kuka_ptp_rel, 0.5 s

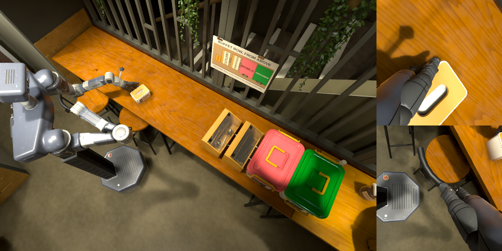R joints 9 88 -84 131 91 -96 70, 169 -48 229, -35 -47 -81, 49 64 -59, 30, tips 55 104 74, 27 143 97, 4 154 101, -18 145 97, -40 123 85. L joints 77 31 -83 101 37 -64 119, 532 215 109, 57 -72 -39, -22 -60 77, 29, tips 55 -104 74, 26 -141 100, 5 -154 102, -18 -144 98, -40 -123 85. Torso joints 826. Base. Camera 572 -796 1391, 14 40 -91, 91 -41 -4

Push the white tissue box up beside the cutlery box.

R: PTP_REL {A1 -0.06, A2 0.12, A3 0.24, A4 0.02, A5 0.24, A6 -0.10, A7 0.09}
R: GRIP(29.3)
L: PTP_REL {A1 -31.12, A2 1.98, A3 8.93, A4 -6.29, A5 -17.85, A6 -1.97, A7 29.13}
L: GRIP(28.6)
SET_torso({t1 -0.9})
